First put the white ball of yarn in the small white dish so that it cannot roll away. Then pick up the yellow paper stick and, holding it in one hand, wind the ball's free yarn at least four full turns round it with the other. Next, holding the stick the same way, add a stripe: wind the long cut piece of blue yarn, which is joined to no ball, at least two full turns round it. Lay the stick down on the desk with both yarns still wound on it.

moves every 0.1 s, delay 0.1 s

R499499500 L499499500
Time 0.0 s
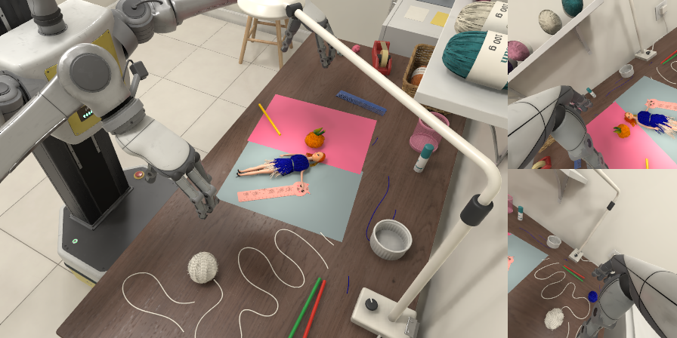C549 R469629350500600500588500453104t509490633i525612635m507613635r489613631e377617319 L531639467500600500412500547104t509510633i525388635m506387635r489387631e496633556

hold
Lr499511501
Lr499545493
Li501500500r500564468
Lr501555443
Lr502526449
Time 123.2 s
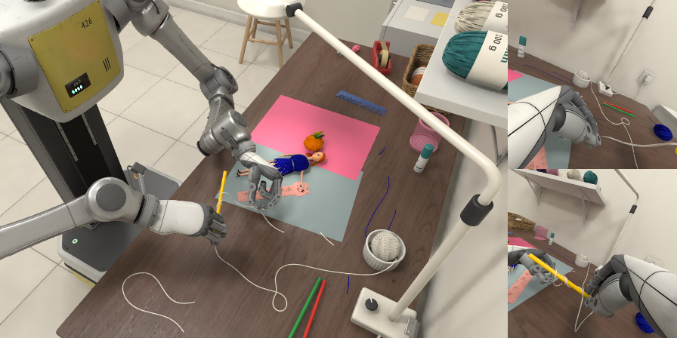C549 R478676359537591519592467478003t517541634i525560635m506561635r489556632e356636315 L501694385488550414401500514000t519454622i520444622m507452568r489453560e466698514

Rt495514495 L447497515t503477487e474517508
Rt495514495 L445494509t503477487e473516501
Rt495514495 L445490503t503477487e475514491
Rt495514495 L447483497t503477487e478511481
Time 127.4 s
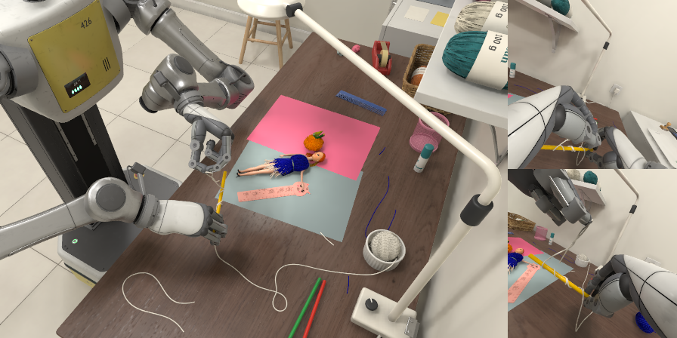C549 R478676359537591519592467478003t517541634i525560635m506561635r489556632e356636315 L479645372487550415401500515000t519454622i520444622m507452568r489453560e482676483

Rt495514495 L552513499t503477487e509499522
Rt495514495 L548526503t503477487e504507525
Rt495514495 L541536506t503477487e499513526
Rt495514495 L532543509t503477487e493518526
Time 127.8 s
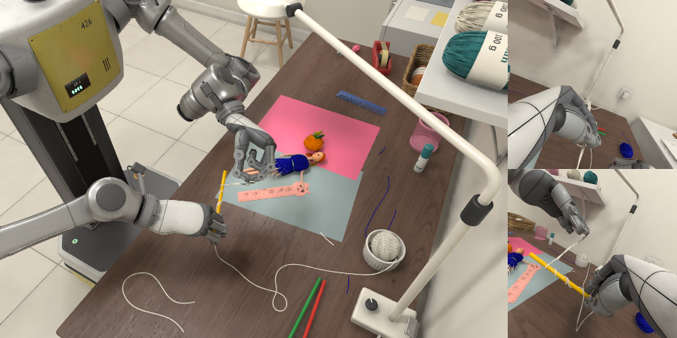C549 R478676359537591519592467478003t517541634i525560635m506561635r489556632e356636315 L500653371487550415401500515000t519454622i520444622m507452568r489453560e486674492

Rt495514495 L523548512t503477487e488522525
Rt495514495 L510551516t503477487e484526525
Rt495514495 L500551519t503477487e480529526
Rt495514495 L488549521t503477487e476530525
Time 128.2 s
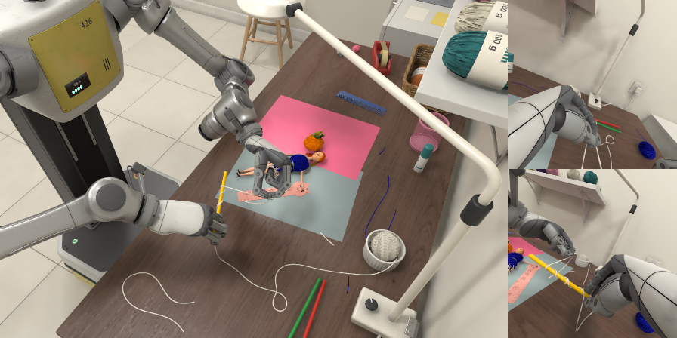C549 R478676359537591519592467478003t517541634i525560635m506561635r489556632e356636315 L508674376487550415401500514000t519454622i520444622m507452568r489453560e482683503

Rt495514495 L477545521t503477487e472530524
Rt495514495 L466537520t503477487e469529521
Rt495514495 L458528518t503477487e467527517
Rt495514495 L452517515t503477487e469523512
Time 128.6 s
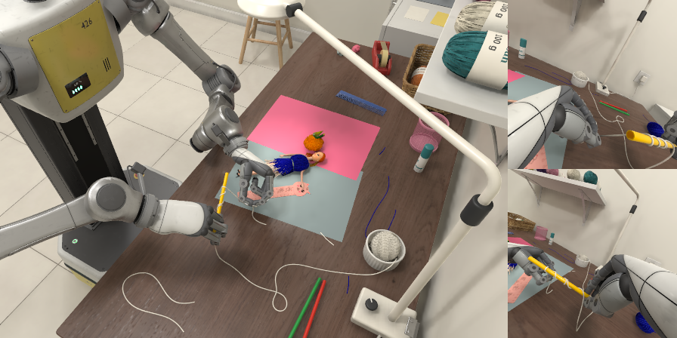C549 R478676359537591519592467478003t517541634i525560635m506561635r489556632e356636315 L497692385488550414401500514000t519454622i520444622m507452568r489453560e470696513

Rt495514495 L448506513t503477487e472519507
Rt495514495 L446494508t503477487e475516499
Rt495514495 L447485503t503477487e479513489
Rt495514495 L452475498t503477487e486507479
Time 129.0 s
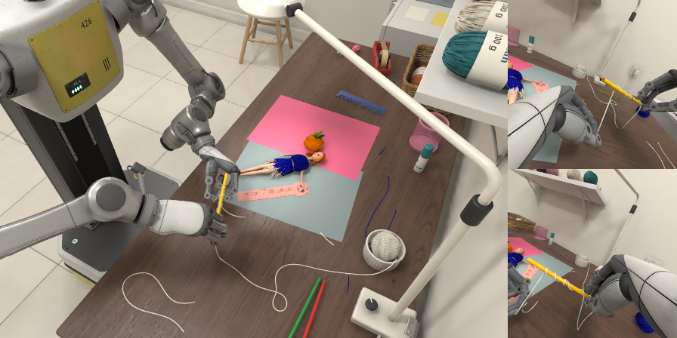C549 R478676359537591519592467478003t517541634i525560635m506561635r489556632e356636315 L475693389488550414401500514000t519454622i520444622m507452568r489453560e457705516

Rt495514495 L460464494t503477487e494501469
Rt495514495 L471455489t503477487e507492459
Rt495514495 L482450485t503477487e529476455
Rt495514495 L496448484t503477487e547461458
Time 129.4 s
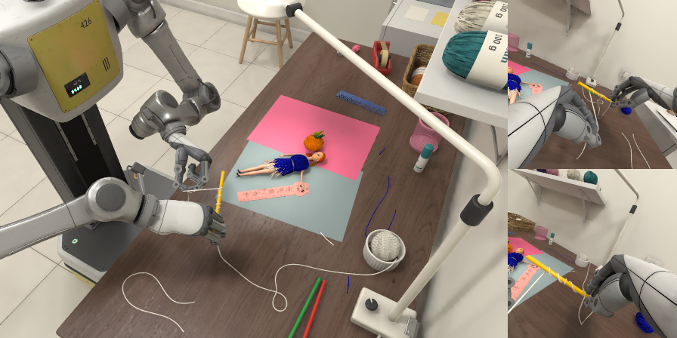C549 R478676359537591519592467478003t517541634i525560635m506561635r489556632e356636315 L459678385488550414401500514000t519454622i520444622m507452568r489453560e454705504

Rt495514495 L510448485t503477487e543460463
Rt495514495 L523454486t503477487e531467472
Rt495514495 L534460486t503477487e525471482
Rt495514495 L543471488t503477487e520478493
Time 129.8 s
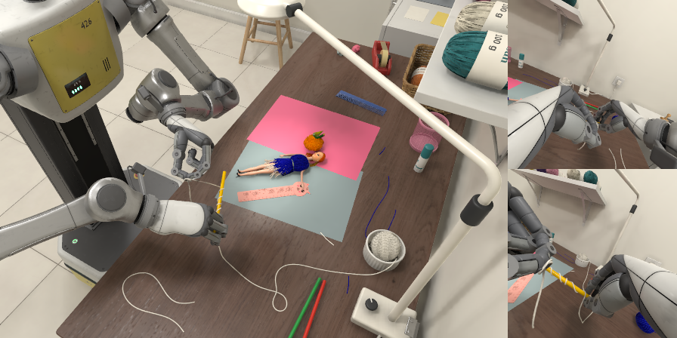C549 R478676359537591519592467478003t517541634i525560635m506561635r489556632e357636315 L466657378487550414401500514000t519454622i520444622m507452568r489453560e470690488

Rt495514495 L550484491t503477487e514487503
Rt495514495 L553500495t503477487e511494513
Rt495514495 L552514499t503477487e509499521
Rt495514495 L545528503t503477487e504507526
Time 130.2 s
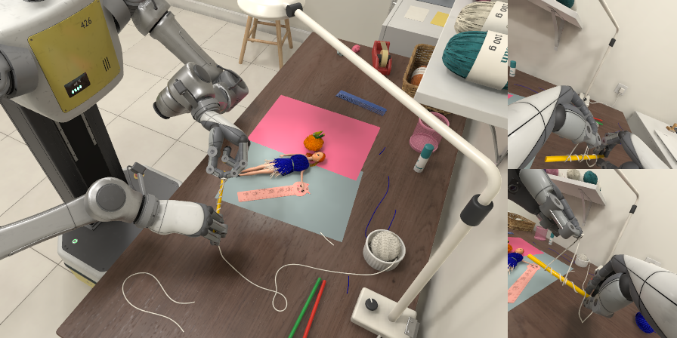C549 R478676359537591519592467478003t517541634i525560635m506561635r489556632e356636315 L487653374487551415401500515000t519454622i520444622m507452568r489453560e477683488

Rt495514495 L537539508t503477487e497514528
Rt495514495 L523548512t503477487e488521529
Rt495514495 L507552515t503477487e480525529
Rt495514495 L496544515t503477487e479523524
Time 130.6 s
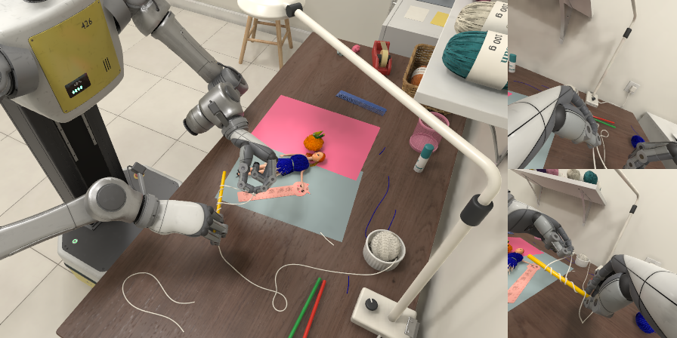C549 R478676359537591519592467478003t517541634i525560635m506561635r489556632e356636315 L499667376487550415401500515000t519454622i520444622m507452568r489453560e477688500

Rt495514495 L491530512t503477487e483518516
Rt495514495 L492516507t503477487e490510508
Rt495514495 L496506503t503477487
Rt495514495 Lt503477487
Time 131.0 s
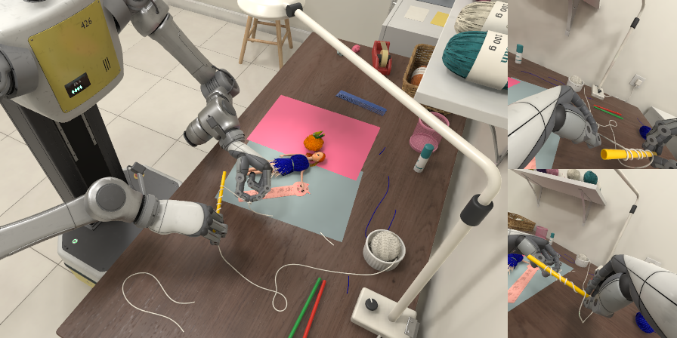C549 R478676359537591519592467478003t517541634i525560635m506561635r489556632e356636315 L497682381488550414401500514000t519454622i520444622m507452568r489453560e470695507

Rt495514495 Lt503477487
Rt495514495 Lt503477487
Rt495514495 Lt503477487
Rt495514495 Lt503477487
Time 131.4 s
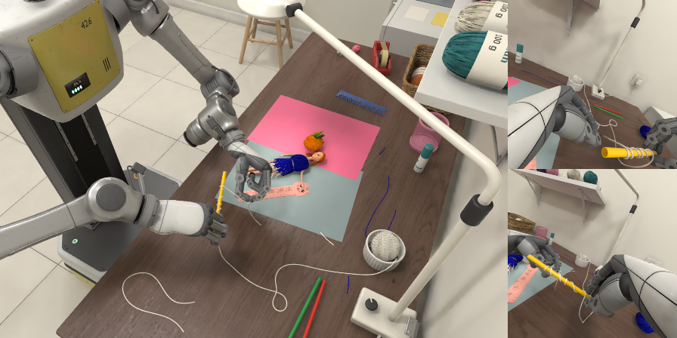C549 R478676359537591519592467478003t517541634i525560635m506561635r489556632e356636315 L497682381488550414401500514000t519454622i520444622m507452568r489453560e469696507

Rt495514495 L499498501t503477487
Rt495514495 Lt503477487
Rt495514495 Lt503477487
Rt495514495 Lt503477487
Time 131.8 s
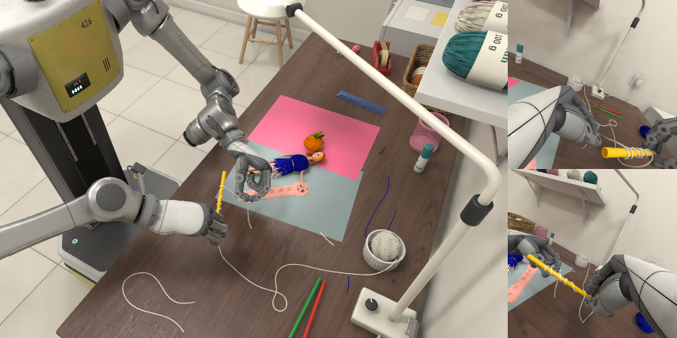C549 R478676359537591519592467478003t517541634i525560635m506561635r489556632e356636315 L497682381488550414401500514000t519454622i520444622m507452568r489453560e469695507

Rt495514495 Lt503477487
Rt495514495 Lt503477487
Rt495514495 Lt503477487
Rt495514495 Lt503477487
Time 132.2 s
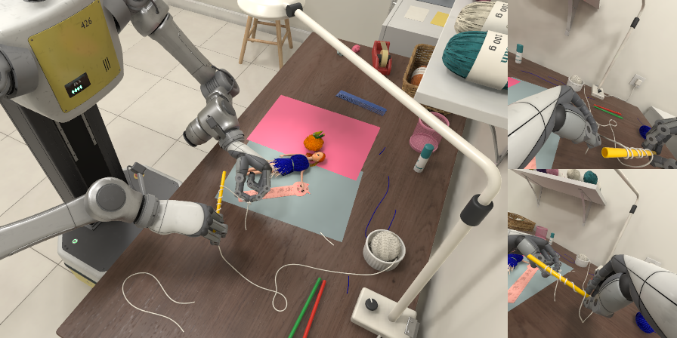C549 R478676359537591519592467478003t517541634i525560635m506561635r489556632e356636315 L497682381488550414401500514000t519454622i520444622m507452568r489453560e469695507

Rt495514495 Lt503477487
Rt495514495 Lt503477487
Rt495514495 Lt503477487
Rt495514495 Lt503477487
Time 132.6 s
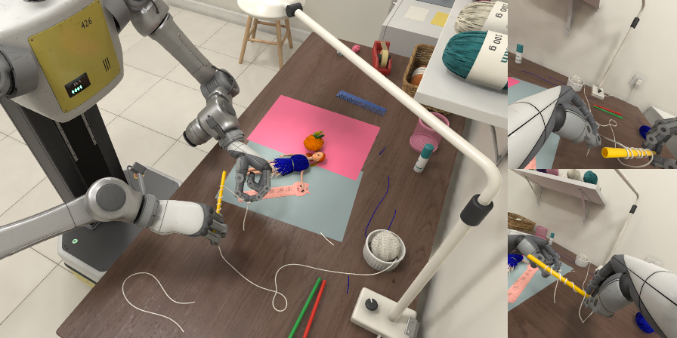C549 R478676359537591519592467478003t517541634i525560635m506561635r489556632e356636315 L497682381488550414401500514000t519454622i520444622m507452568r489453560e469695507

Rt495514495 Lt503477487
Rt495514495 Lt503477487
Rt495514495 Lt503477487
Rt495514495 Lt503477487
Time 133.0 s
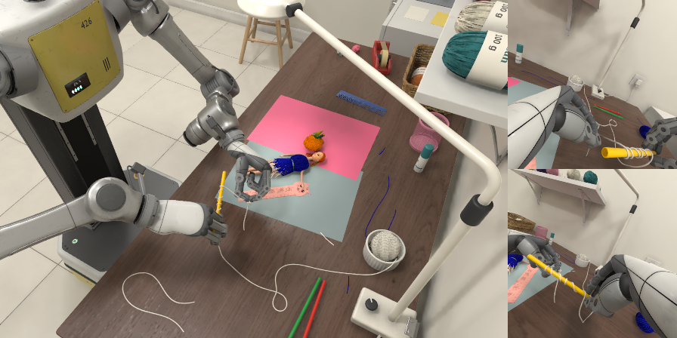C549 R478676359537591519592467478003t517541634i525560635m506561635r489556632e356636315 L497682381488550414401500514000t519454622i520444622m507452568r489453560e469695507

Rt495514495 Lt503477487
Rt495514495 Lt503477487
Rt495514495 Lt502480489i504519488m500500501r500501501
Rt495514495m500494497 Lt500493495i502507495m500501505r500502505
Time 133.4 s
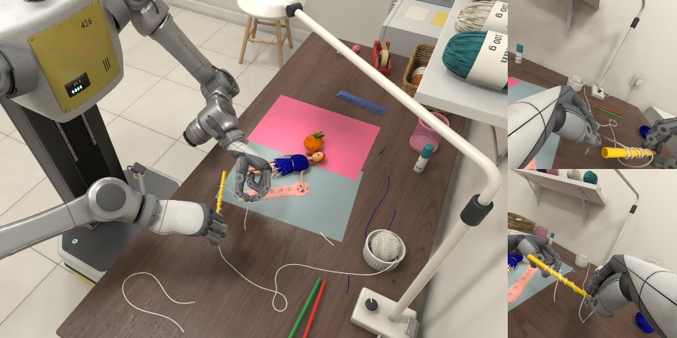C549 R478676359537591519592467478003t517541634i525560635m506561635r489556632e356636315 L497682381488550414401500514000t519454622i520444622m507452568r489453560e469695507

Rt495514495 Lt498508500i499493500m499501511r500503509
Rt495514495 Lt498513501i498488502m499500508r500501508
Rt495514495 Li498488502m500500507r500501506
Rt495514495 Lr500501503
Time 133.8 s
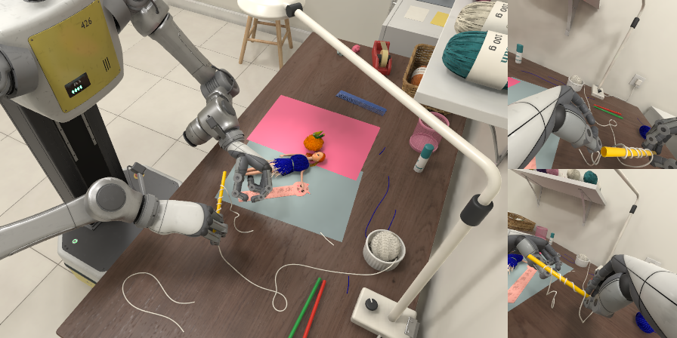C549 R478676359537591519592467478003t517541634i525560635m507561635r489556632e356636315 L497682381488550414401500514002t518462622i519436623m506453577r489456569e469695507

Rt495514495 Li499498500m500500502r500501502
Rt495514495 Lm500500501
Rt495514495
Rt495514495
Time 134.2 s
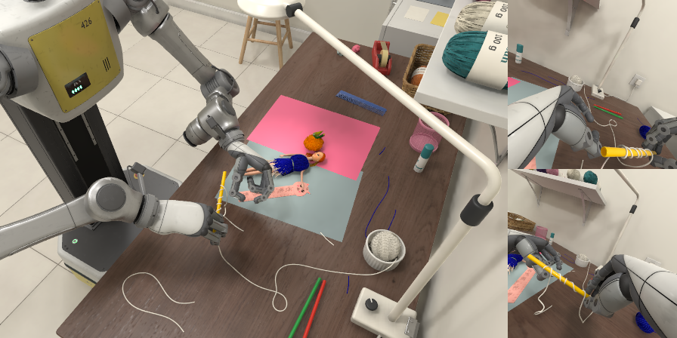C549 R478676359537591519592467478003t517541634i525560635m507561635r489556632e356636315 L497682381488550414401500514008t517467622i518431624m507453580r489457571e469695507

Rt495514495
Rt495514495
Rt495514495
Rt495514495
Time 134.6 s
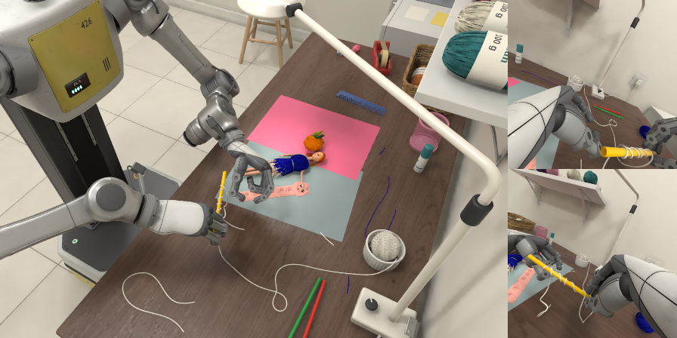C549 R478676359537591519592467478003t517541634i525560635m507561635r489556632e356636315 L497682381488550414401500514008t517467622i518431624m507453580r489457571e469695507

Rt495514495
Rt495514495
Rt495514495
Rt495514495
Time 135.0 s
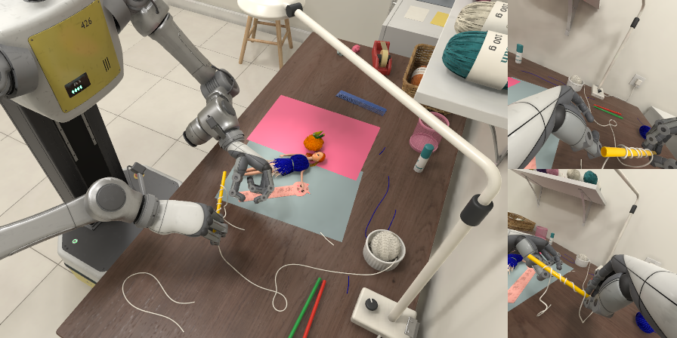C549 R478676359537591519592467478003t517541634i525560635m507561635r489556632e356636315 L497682381488550414401500514008t517467622i518431624m507453580r489457571e469695507

Rt495514495
Rt495514495
Rt495514495
Rt495514495
